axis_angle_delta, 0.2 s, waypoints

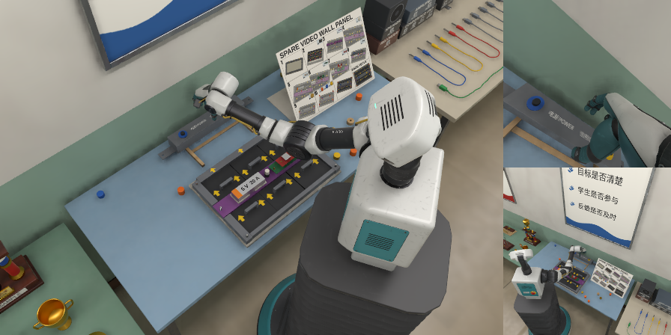R 630 -411 107, 0 0 -100, 87 -49 -1, 72, tips 15 4 124, 24 91 125, 6 91 125, -10 40 66, -21 39 59. Base. Camera 105 593 1367, 19 -54 -82, -95 -32 -1

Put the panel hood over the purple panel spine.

position: 0.0 -0.8 0.0; rotation: -0.60 -0.12 -0.79 0.6; gripper: 7.2; thumb: 0.0 -0.1 0.0; index: 0.0 0.0 -0.1; middle: 0.0 0.0 0.0; ring: 0.0 0.0 0.0; little: 0.0 0.0 0.0
base: 0.0 0.0 0.0
